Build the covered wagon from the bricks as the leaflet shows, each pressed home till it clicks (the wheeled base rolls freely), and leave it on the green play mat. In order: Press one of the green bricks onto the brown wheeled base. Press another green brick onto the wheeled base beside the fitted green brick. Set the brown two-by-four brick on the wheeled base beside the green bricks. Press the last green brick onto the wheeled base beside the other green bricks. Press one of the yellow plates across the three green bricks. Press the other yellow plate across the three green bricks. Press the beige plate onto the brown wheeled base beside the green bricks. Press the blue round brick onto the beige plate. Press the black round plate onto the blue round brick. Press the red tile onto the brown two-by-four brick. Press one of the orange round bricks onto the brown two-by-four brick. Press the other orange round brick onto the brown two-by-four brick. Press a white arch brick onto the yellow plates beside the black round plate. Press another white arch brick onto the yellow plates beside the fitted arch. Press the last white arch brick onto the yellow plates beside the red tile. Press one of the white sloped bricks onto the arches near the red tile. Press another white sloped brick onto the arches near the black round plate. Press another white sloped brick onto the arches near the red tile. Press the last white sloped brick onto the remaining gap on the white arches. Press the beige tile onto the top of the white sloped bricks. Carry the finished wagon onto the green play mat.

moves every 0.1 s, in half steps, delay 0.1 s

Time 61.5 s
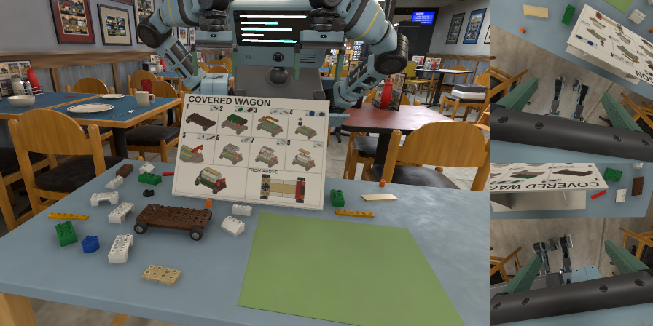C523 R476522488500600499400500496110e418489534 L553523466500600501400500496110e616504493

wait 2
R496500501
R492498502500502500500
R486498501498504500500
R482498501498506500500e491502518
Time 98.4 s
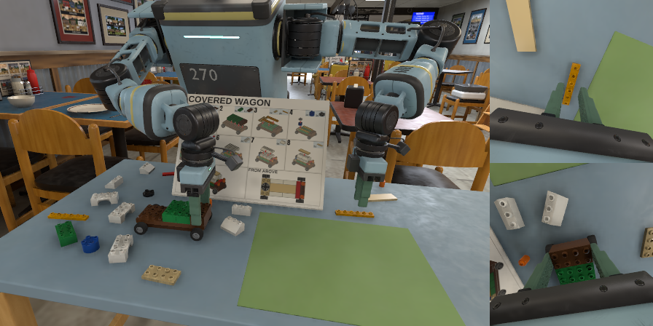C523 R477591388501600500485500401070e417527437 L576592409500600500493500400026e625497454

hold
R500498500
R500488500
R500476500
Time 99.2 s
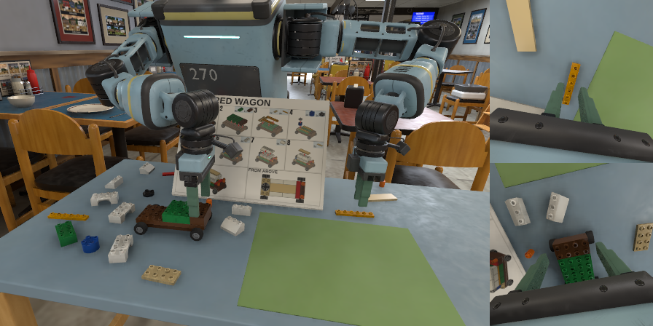C523 R474583388501600500487500401081e414523436 L576592409500600500493500400026e625497454

R405498484500470500500
R390500481502464500500
R382502480502462502500
R380504483500462502500
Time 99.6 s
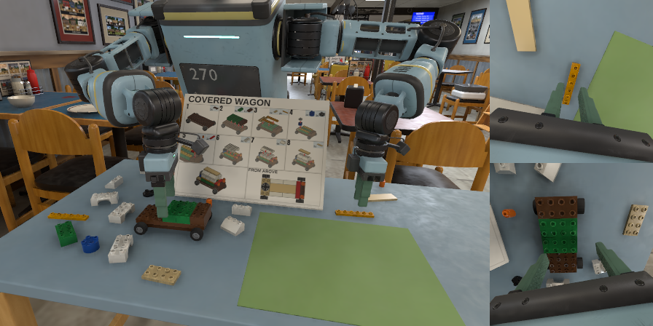C523 R455583385501600500509500400081e402522438 L576592409500600500493500400026e625497454

R382506480500462500500
R382508480500462500500
R382514480500460500500
R384518482500460502500
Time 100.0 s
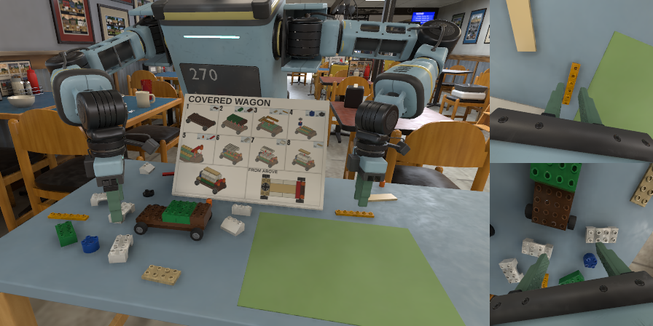C523 R430584381501600500536500407081e388520443 L576592409500600500493500400026e625497454

R397520483500466502500
R411522485500470500500
R435522488498478500500
R454518493498484500500
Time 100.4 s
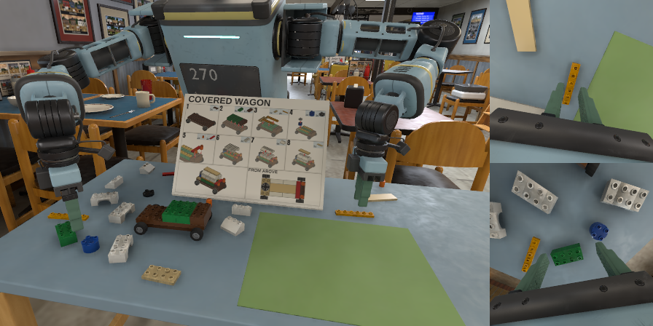C523 R408588378500600500558500419081e380519447 L576592409500600500493500400026e625497454

R479510496
R494504499
hold
hold
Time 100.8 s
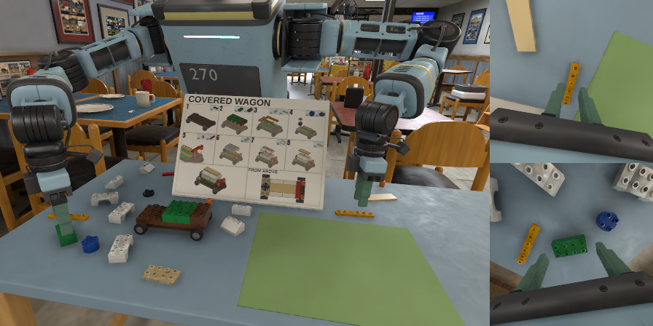C523 R404590377500600500562499422081e379520448 L576592409500600500493500400026e625497454

R498516500
R498532502500502500500
R500536502
R500528500
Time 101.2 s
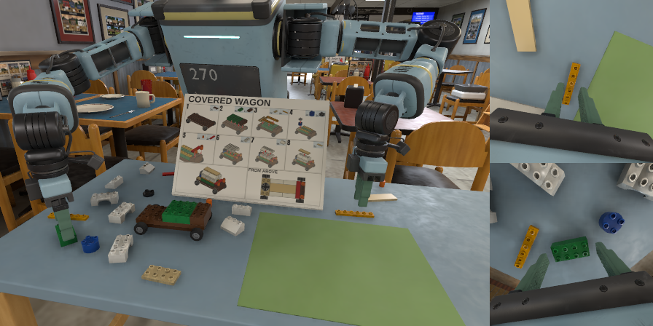C523 R404595377500600500561500421081e380522449 L576592409500600500493500400026e625497454

R500520500
R500512500
hold
hold
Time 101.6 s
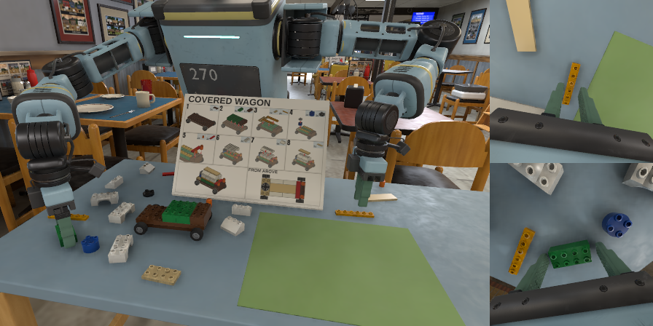C523 R404598377500600500561500421081e381524448 L576592409500600500493500400026e625497454

R500500500500500500470
hold
hold
hold
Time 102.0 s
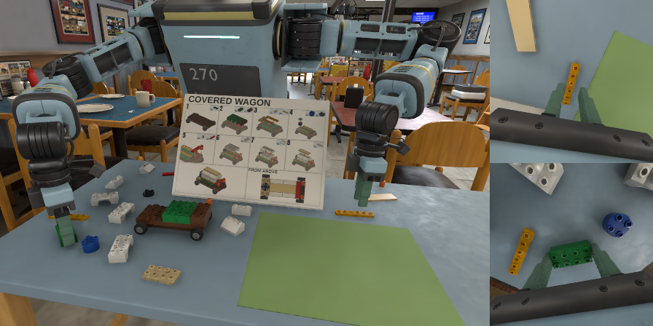C523 R404598377500600500561500421063e381524449 L576592409500600500493500400026e625497454

hold
hold
R500486500500500500490
R502472500500496500500
R513464504500478500500
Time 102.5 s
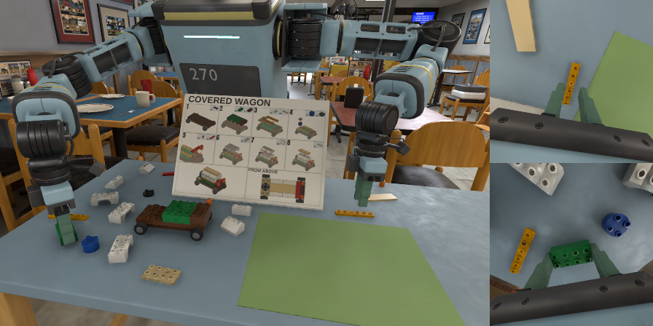C523 R404596377500600499562500421062e381523449 L576592409500600500493500400026e625497454

R528466509502454500500
R543466514502428500500
R556464518500414500500
R565468520500408500500
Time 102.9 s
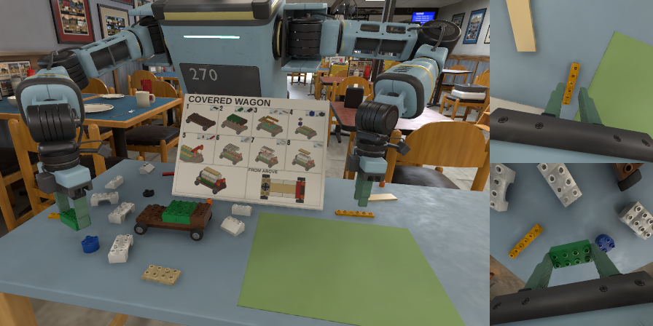C523 R411589379500600500588500452062e379520448 L576592409500600500493500400026e625497454

R567474521500408500500e509478486
R569478521502408500500 Le499504504
R570484523502408500500
R572490523502406500500
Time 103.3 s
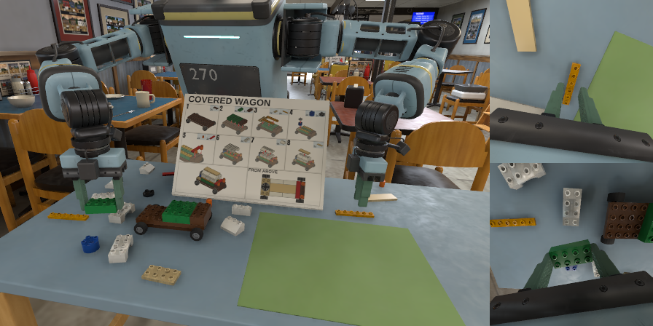C523 R428583384500600500596500526062e382515445 L576592409500600500493500400026e625497454

R572490523500406500500
R572494523500408498500
R569498521500410498500
R563500520502418500500
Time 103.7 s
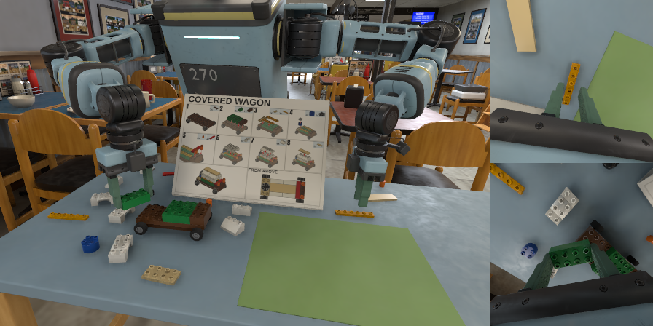C523 R441582389500600500564500577062e386514442 L576592409500600500493500400026e625497454

R554500518500428500500
R541502512500446500500
R530504508500462500500
R515502505500480500500
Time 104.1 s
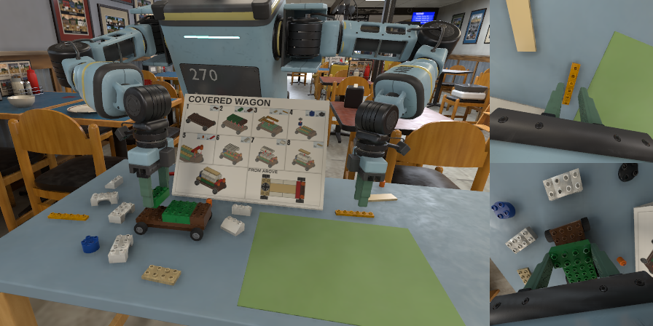C523 R453582392500600500518500598062e393514439 L576592409500600500493500400026e625497454

hold
hold
hold
R497510496 L492520500500502500500
R495520495500500498500 L484536499
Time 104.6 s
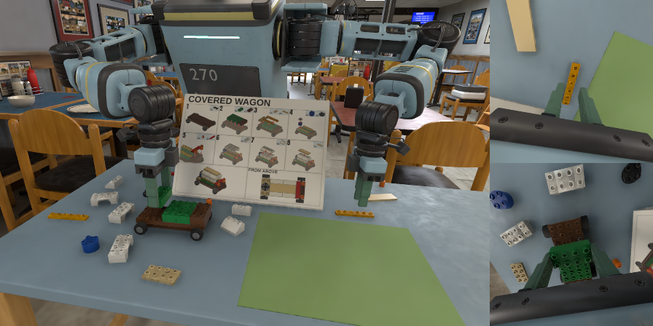C523 R453582392500600500515500599062e393514439 L576592409500600500493500400026e625497454

R497524496 L487534498500502500500
R502522500 L496522499
R504518501 L500514500
R504516499 L500510500500500500474
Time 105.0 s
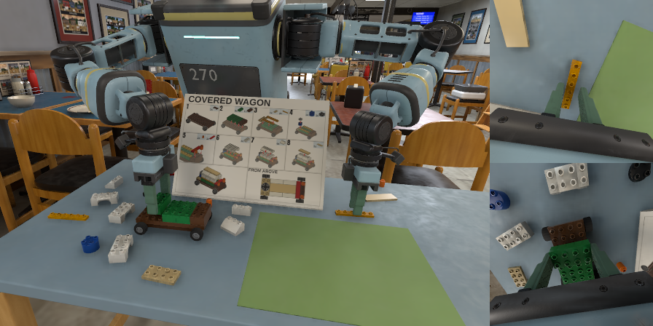C523 R453587392501600500516500599062e394516439 L573598409500600500491500400026e623498448

R502512500
R500508500
R500504498
R499502496
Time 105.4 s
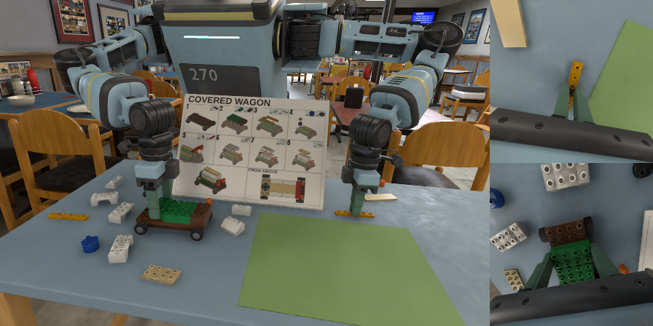C523 R453589392501600499515501599062e395518439 L573599409500600500491500400009e622498447

R499502496
R499502496
R500502498500500500500
R500504500
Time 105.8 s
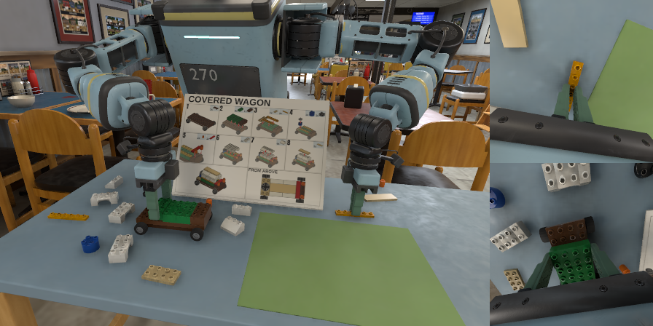C523 R453590391501600500515500599062e395518439 L573599409500600500491500400008e622498447

R500508502
R500516502
R498524502
R496532503
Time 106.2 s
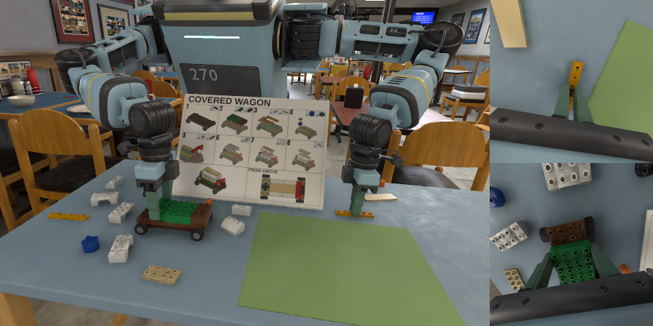C523 R453590391501600499515501599062e395518439 L573599409500600500491500400008e622498447

R496534503
hold
hold
hold
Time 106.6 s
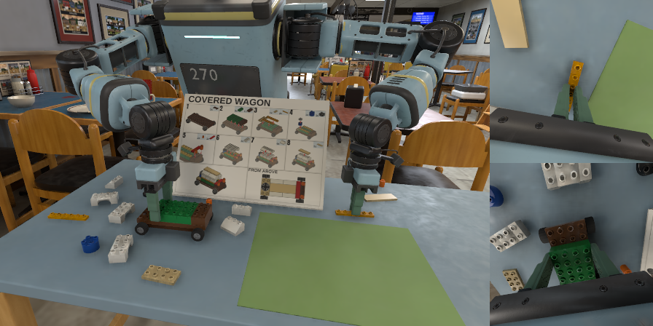C523 R454590391501600500515500599062e396518439 L574599409500600500491500400008e622498447

hold
hold
L499500494
hold
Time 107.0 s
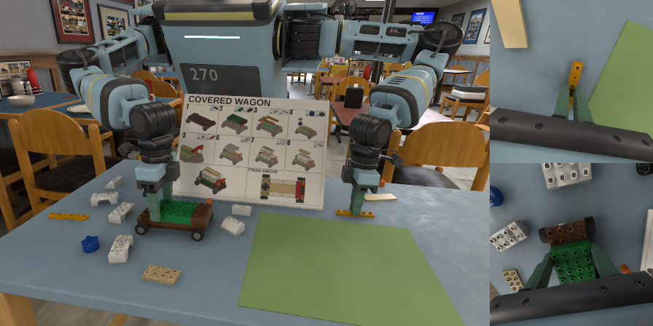C523 R454590391501600500515500599062e396518439 L574599409500600500491500400008e622498447

hold
hold
R496514503
R496504503500500500517 L500498498
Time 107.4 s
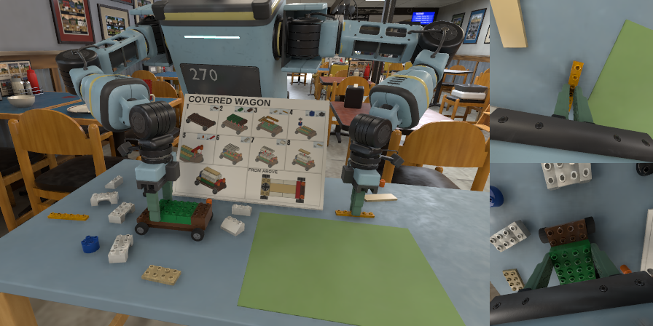C523 R454590391501600500515500599062e396518439 L574599409500600500491500400008e622498447

R498500502 L500486498
L495472497
L474472483
R500498500 L450478465
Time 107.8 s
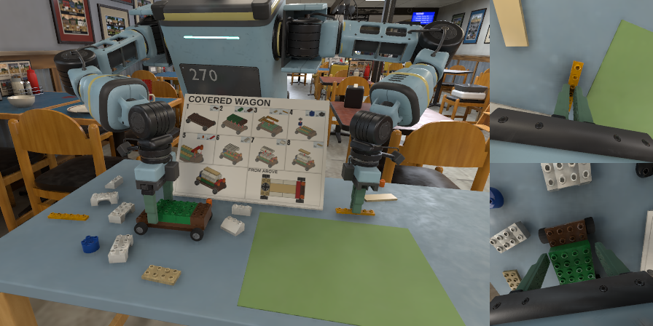C523 R453590391501600500515500599079e395518439 L573595408500600500491500400008e623498447

R500490498 L421478452500502500500
R500478498 L398474447
R500470500 L387474453500502500500
R494468501500500500460 L384476459e431500397
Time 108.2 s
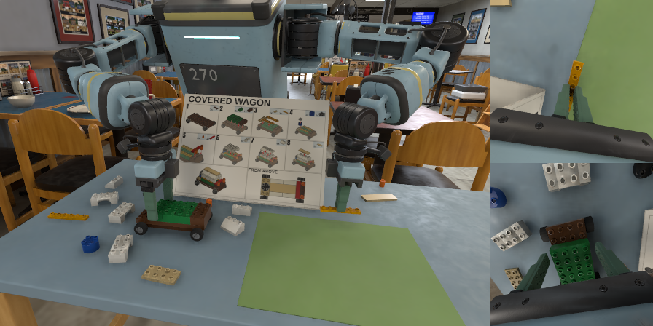C523 R453588391501600500515500599079e395517439 L557591399500600500490500400008e616499433

R470478502500498500460 L381478466e422498401
R439490502500496500460 L380480472500502502500e415500411
R411498505502496500470 L380484479e411504420
R393498507502496500500 L377482483500502500500e404500425
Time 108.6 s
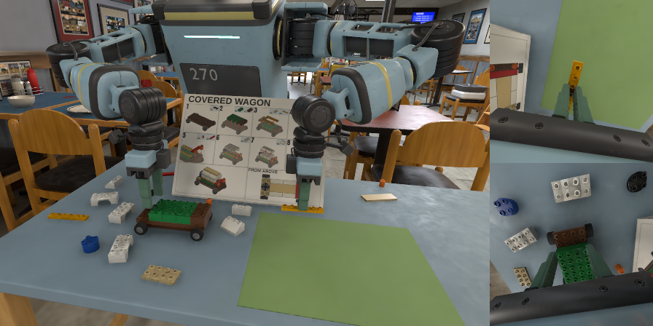C523 R447583391500600499514501599042e389514441 L532586392500600500489500401008e600500412

R387504508500494500500 L378486491
R385508506500494502500 L376486494
R387512506500496502500 L378490499500502502500
R391516505500496500500 L376492504e386506461
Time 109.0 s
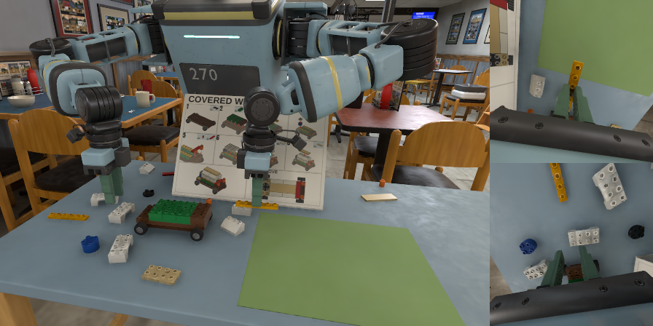C523 R423584393500600500510500599027e374512450 L506583389500600500488500401008e578501398

R399522505500496500500 L376496512e380504468
R413524505500496500500 L379498518498502500500
R438522504500496500500 L393502525
R460516502 L410504528
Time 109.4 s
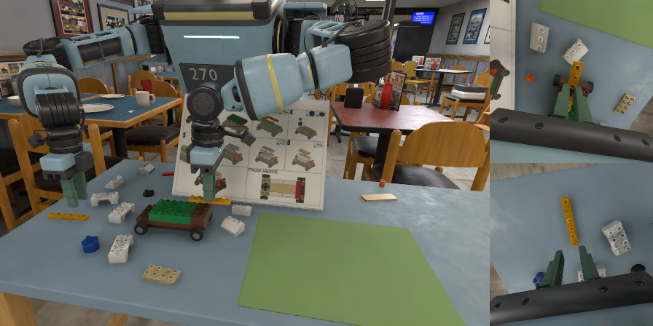C523 R402588394500600500507500600027e364513458 L479582392500600500487500401008e553502391

R480510500 L434506525
L455508519
L478504510500502500500
hold
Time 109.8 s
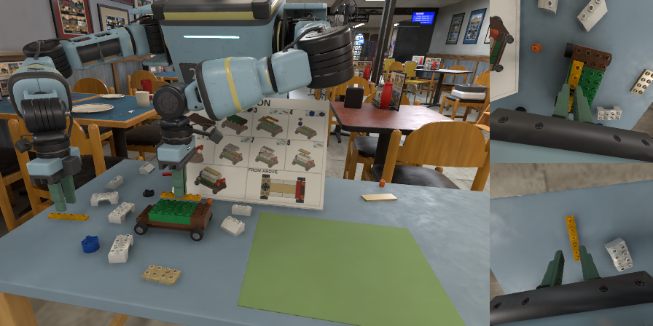C523 R396590394500600499506501600027e363513461 L464583397500600500487500401008e538505391

hold
hold
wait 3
L500502502
hold
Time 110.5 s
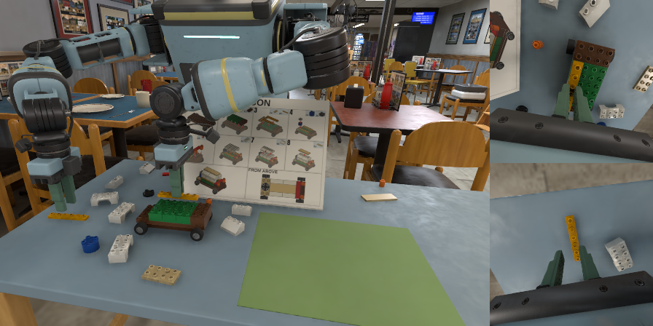C523 R396590394500600499506501600027e363513460 L463583397500600500486500401008e537505391

hold
hold
R493518507500502500500 L498506500
R488534513500506500500 L496512499502498500500
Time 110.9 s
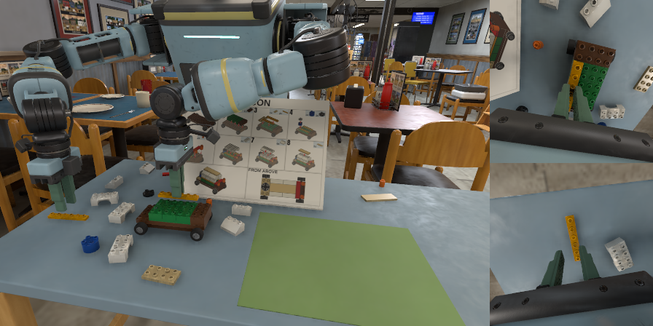C523 R396590394500600499506501600027e363513460 L463583398500600500486500401008e537505391

R488536511 L496514501
R494522503 L498510500
R500514502e505500495
R502510500500500500473 L502502498
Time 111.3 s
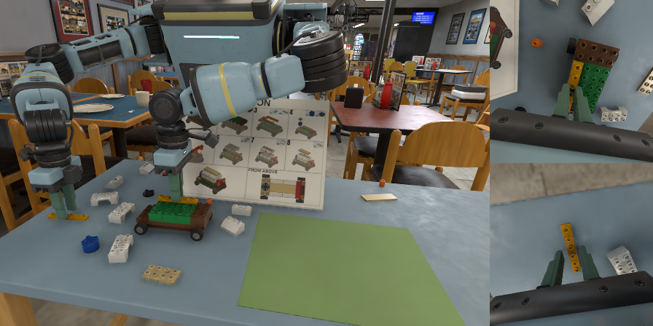C523 R394597396500600500509500600027e363516462 L462586398500600500487500401008e536507392

L499502496
L499504496
R500500500
L500504500
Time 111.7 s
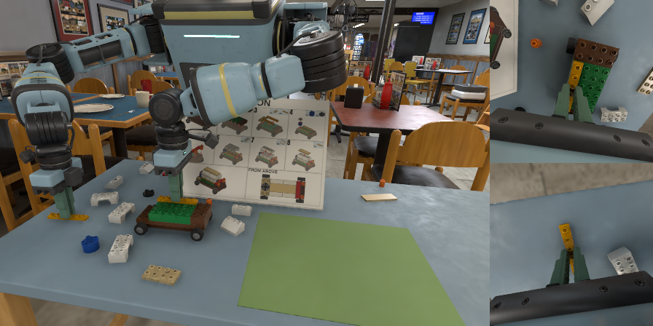C523 R394598396500600500509500600008e363516461 L462586397500600501487501401008e536507392

L500508500
L500516500
L502526500
L504534499
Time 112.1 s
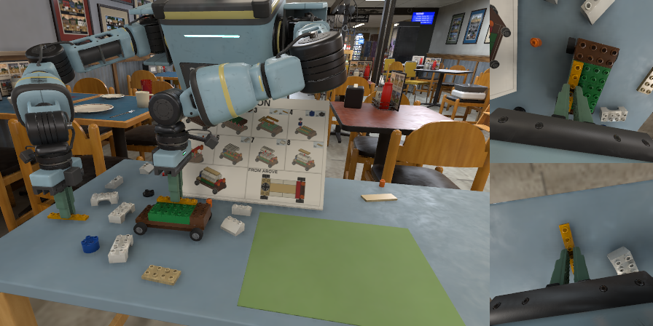C523 R394598396500600499509501600008e363516461 L462587397500600500487500401008e535507392

L504530499
hold
hold
hold
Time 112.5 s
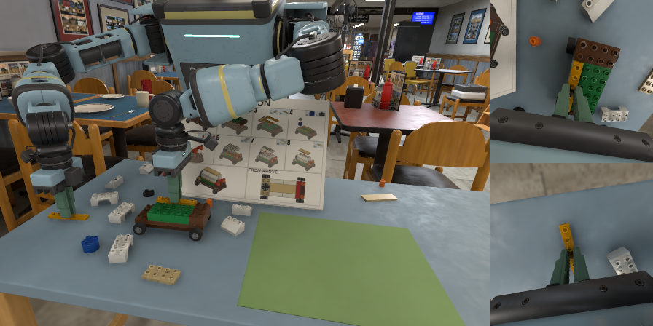C523 R394598397500600499509501600008e363516461 L462587397499600500487500401008e535508392

hold
hold
R499500496
R499500494
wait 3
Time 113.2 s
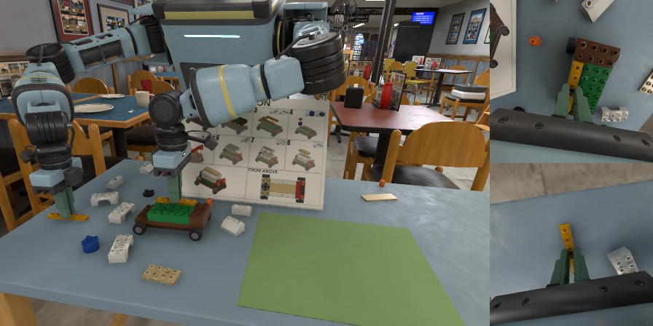C523 R394597396500600499509501600008e363516461 L462587397499600500487500401008e535508392

L508516498
L508504498500500498516
L504502499
L500502500500500500500
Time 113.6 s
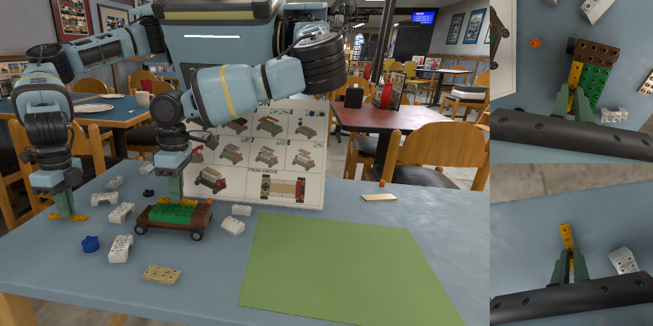C523 R394598396500600500509500600008e363516461 L463587397500600500487500401025e536508392

hold
L500496500
L500486500
R500500500 L503474495500496500540
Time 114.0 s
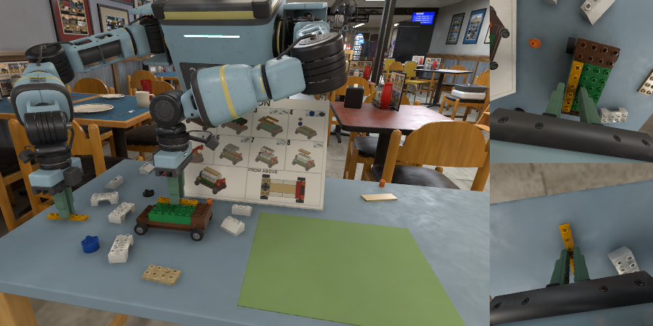C523 R394597396500600499509501600008e363516461 L462586397500600500487500401024e536507392

R500488500 L513478471500478500540
R504474499 L525490442500456500540
R531466494 L538498415502436500538e534494497
R565464489502502500500 L546500399502424500500
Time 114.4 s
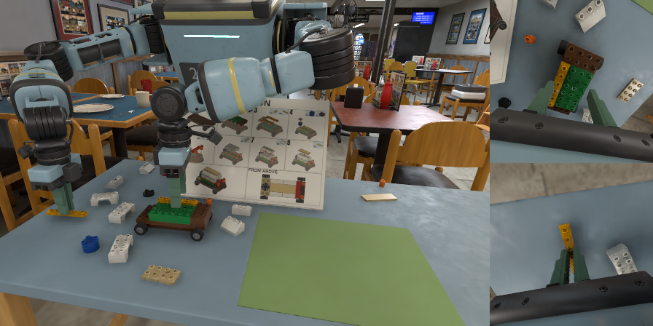C523 R395594396500600499509501600008e363515461 L466583389500600500509500400064e539505391

R597462483 L550500388500418500500
R618460479500504500500 L551502386498416500500
R628462477 L550508390498416500500
R630466477500504500500 L548510393500418500500
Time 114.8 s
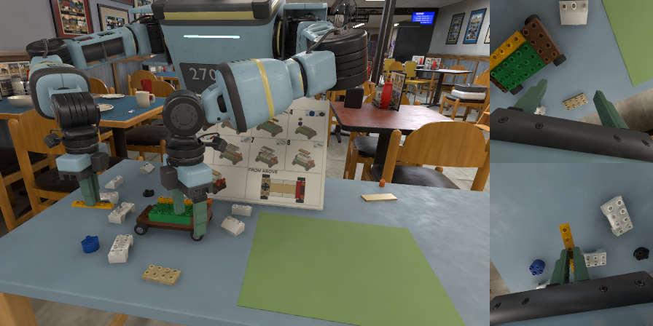C523 R417585392500600500511500599008e370513453 L476583365500600500565500424081e546505391

R632474478500504500500 L544512402500426500500
R630482479 L536514415500436500500
R620490479498502500500e593496453 L527516438498452500500
R602498482498504500500 L518514458498466500500
